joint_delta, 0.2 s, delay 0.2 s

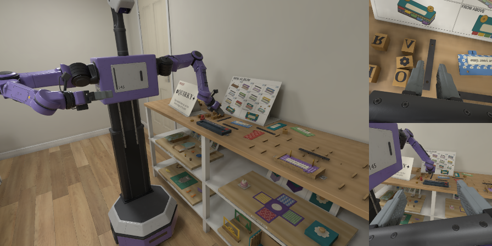R joints 136 89 35 117 150 86 -135, 371 -202 327, -18 98 -7, 95 19 23, 94. L joints 60 108 76 132 -1 99 106, 250 563 59, -1 69 -72, 100 1 0, 26. Torso joints 826. Base. Camera 1265 -373 505, -79 50 -35, 54 84 -5

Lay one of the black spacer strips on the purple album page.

R499499499499500500497500 L502480461396532384537501 T501 B500500500
